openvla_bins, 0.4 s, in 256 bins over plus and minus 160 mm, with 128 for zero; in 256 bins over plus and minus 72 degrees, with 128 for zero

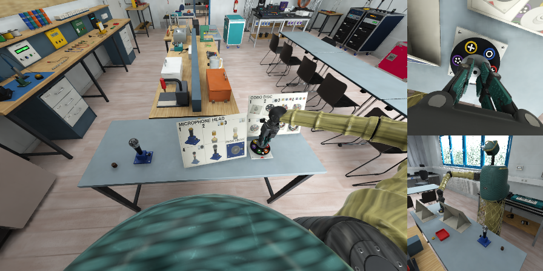R 386 39 882, 0 64 77, 100 -6 5, 17. Base. Head -10 50. Camera 1656, 0 -64 -77

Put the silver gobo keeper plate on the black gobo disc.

128 132 133 128 128 128 1 128 128 128 128 128
